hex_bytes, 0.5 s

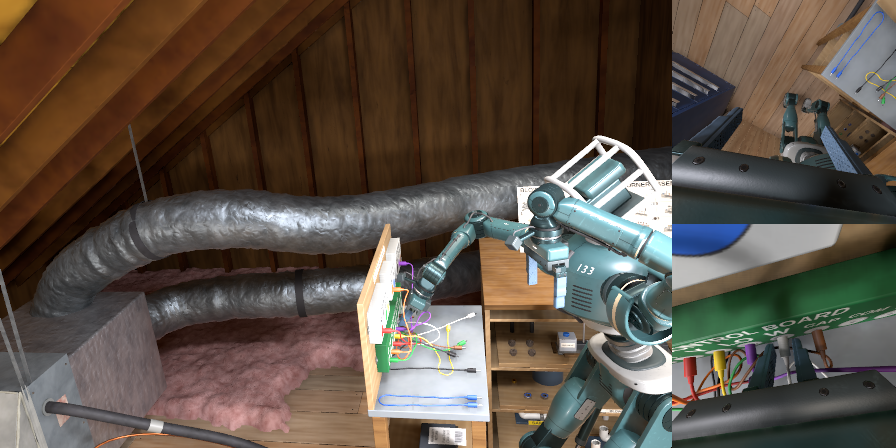R 124 952 1707, -53 84 12, 21 0 98, 24. L 399 590 1133, 0 100 0, -14 0 99, 110. Base. Camera 1038, -4 32 95, 99 11 0

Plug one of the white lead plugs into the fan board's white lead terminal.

7F88006E082B7607E7BDA800800800800800800000800800800
